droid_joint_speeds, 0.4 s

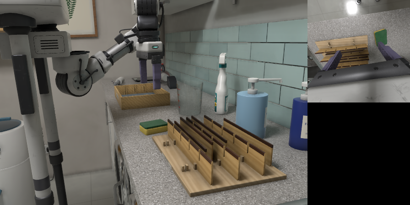R joints -28 115 61 124 53 98 70, 473 -225 1122, 0 0 -100, -9 100 0, 110. Torso joints 629. Base. Camera 290 -968 1248, 24 94 -24, 97 -26 -3

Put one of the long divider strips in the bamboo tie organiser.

[0.27, -0.03, 0.19, -0.27, 0.17, 0.05, -0.66, 0.58, 0.002, 0.000, 0.000, 0.000]
